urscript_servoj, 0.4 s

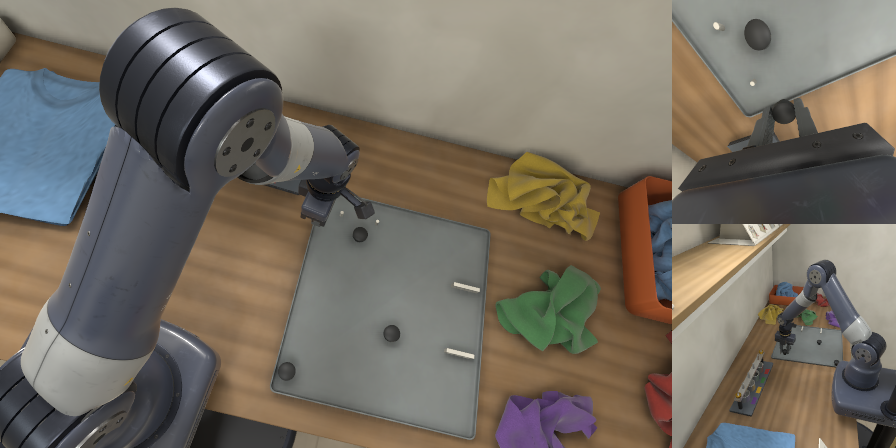R joints 24 50 92 0 38 70, 468 -182 68, 1 0 -100, -100 8 -1, 30. Torso joints 581. Base. Camera 140 -228 812, 39 1 -92, 28 -95 11
servoj([0.4206, 0.8702, 1.5993, 0.0052, 0.6668, 1.2271])
rq_move(185)
set_torso([0.581])
set_base([0.000, 0.000, 0.0000])

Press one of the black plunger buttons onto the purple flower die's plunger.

servoj([0.2171, 0.6779, 1.5877, 0.0083, 0.8708, 0.8119])
rq_move(208)
set_base([0.000, 0.000, 0.0003])
